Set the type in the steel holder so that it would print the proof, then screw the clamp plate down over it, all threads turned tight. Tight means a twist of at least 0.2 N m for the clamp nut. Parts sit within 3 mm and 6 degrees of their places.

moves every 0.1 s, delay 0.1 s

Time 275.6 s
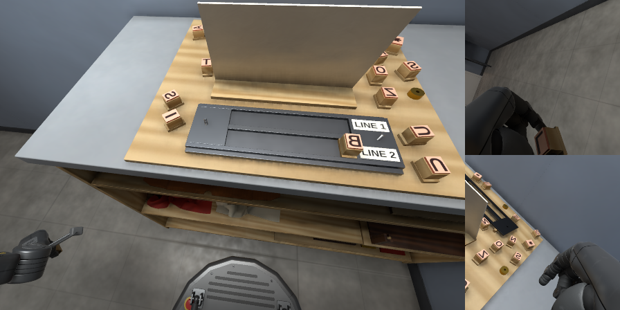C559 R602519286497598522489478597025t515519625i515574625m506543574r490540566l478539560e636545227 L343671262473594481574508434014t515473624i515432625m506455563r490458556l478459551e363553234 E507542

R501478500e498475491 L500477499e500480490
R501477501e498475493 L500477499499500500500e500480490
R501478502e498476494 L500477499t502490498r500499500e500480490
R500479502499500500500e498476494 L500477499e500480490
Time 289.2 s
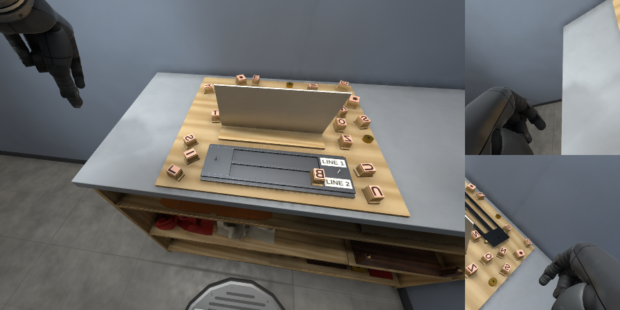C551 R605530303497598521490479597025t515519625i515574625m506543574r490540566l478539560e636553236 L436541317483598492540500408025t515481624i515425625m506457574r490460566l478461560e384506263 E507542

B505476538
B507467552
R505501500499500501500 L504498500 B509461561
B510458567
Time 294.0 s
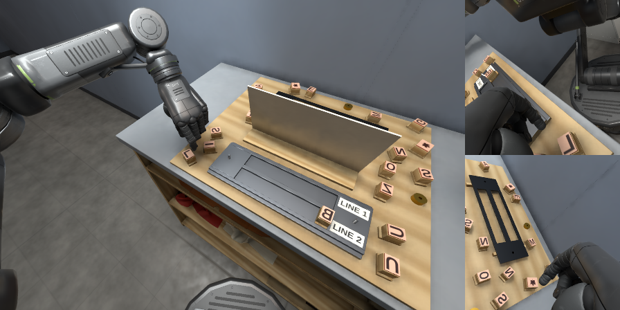C551 R608541298500600500493500600025t515519625i515574625m506543574r490540566l478539560e636550229 L470582328500600500439500580026t515481624i515425625m506457574r490460566l478461560e401541300 E507542

hold
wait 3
R498498498
R497498498
hold
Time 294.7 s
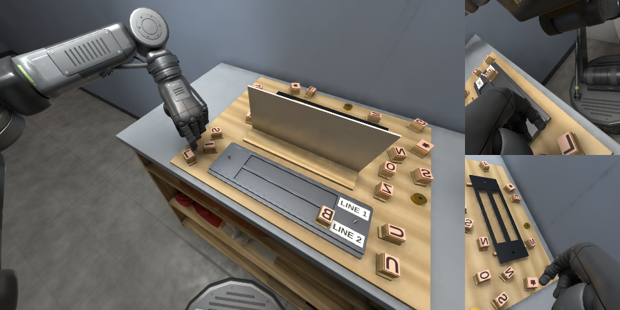C551 R608541298500600500493500600025t515519625i515574625m506543574r490540566l478539560e636550229 L470582328499600500439500579026t515481624i515425625m506457574r490460566l478461560e402541300 E507542

hold
hold
L497507497500502500500
L495515495500503500500
L494519494
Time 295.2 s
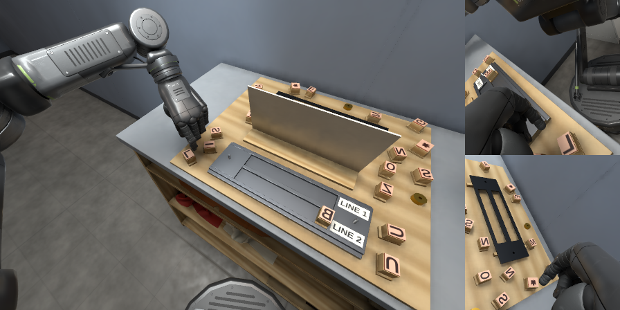C551 R608541298500600500493500600025t515519625i515574625m506543574r490540566l478539560e636550230 L470583328499600500440500580026t515481624i515425625m506457574r490460566l478461560e401542300 E507542

L495518495
L497515497
L498511499t500497500i500502500
L499507499t500498500i500501500
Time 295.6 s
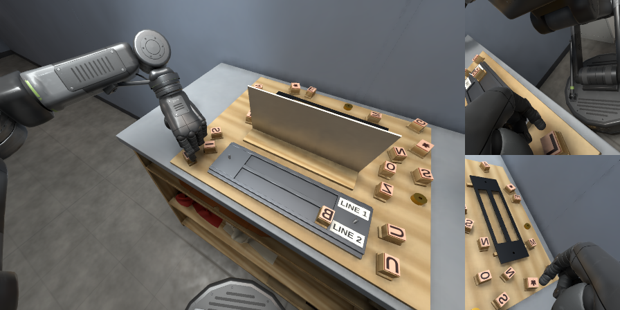C551 R608541298500600500493500600025t515519625i515574625m506543574r490540566l478539560e636550230 L468591326499600500441500581026t515481624i515425625m506457574r490460566l478461560e399546299 E507542

Lt500494499i500505499m500500499r500500499l501500499
L499500499t500496500i500503500m500500501r499500500l501500500
Li500503500m500500501
Lt500498501i500502501r500500501
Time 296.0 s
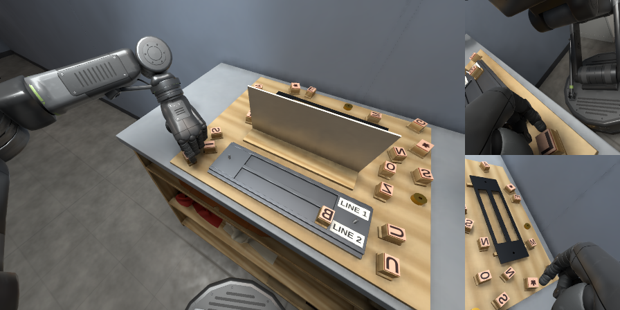C551 R608541298500600500493500600025t515519625i515574625m506543574r490540566l478539560e636550230 L468593326499600500441500581019t515476624i515429625m506457574r490460565l479461559e399547299 E507542

Lt500497500i500503500
Lt500496500i500504500
Lt500499500i500502500
Lt500496499i500504499m500500499r500500499
Lt500492498i501508498m500500497r500500497l500500498
Lt500489497i501510497
